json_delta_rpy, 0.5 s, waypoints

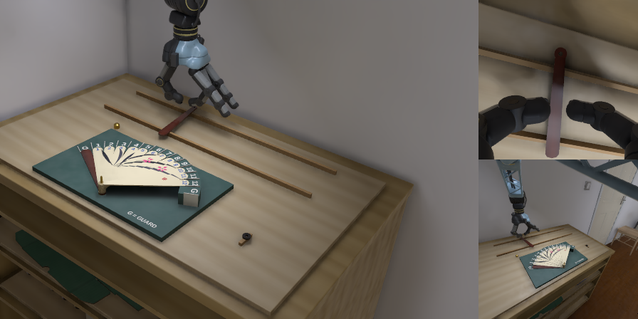R 897 75 840, -1 -4 -100, 27 -96 4, 16, tips 0 -20 157, 30 123 159, 0 19 160, -30 125 157. Camera -65 -796 1472, 69 49 -52, 61 -79 7

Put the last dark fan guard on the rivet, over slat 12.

{"arm": {"position": {"x": -0.3, "y": -1.1, "z": -33.5}, "rotation": {"roll": 0.3, "pitch": -0.6, "yaw": -1.2}, "thumb": {"thumb_x": 0.0, "thumb_y": 0.1, "thumb_z": 0.1}, "index": {"index_x": 0.0, "index_y": 2.5, "index_z": -2.4}, "middle": {"middle_x": 0.0, "middle_y": 0.3, "middle_z": 0.0}, "ring": {"ring_x": 0.0, "ring_y": 0.2, "ring_z": 0.6}}}
